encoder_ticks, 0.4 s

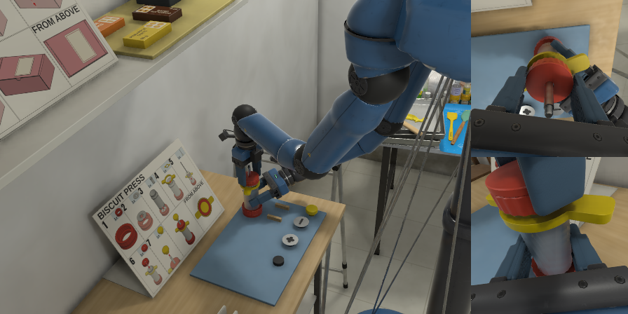R joints -9 10 45 104 -41 56, 543 0 73, 60 74 -31, 78 -63 0, 51. L joints -25 26 67 0 -94 -167, 541 -4 158, 0 0 -100, -21 -98 0, 59. Torso joints 845. Base. Camera -199 1106 1165, 48 -67 -57, -84 -53 -8
1949,2157,2557,3231,1578,2685,51,1759,2344,2816,2048,982,151,59,845,0,0,2048

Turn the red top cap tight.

1949,2158,2555,3229,1577,2687,42,1759,2343,2818,2049,982,143,74,845,0,0,2048
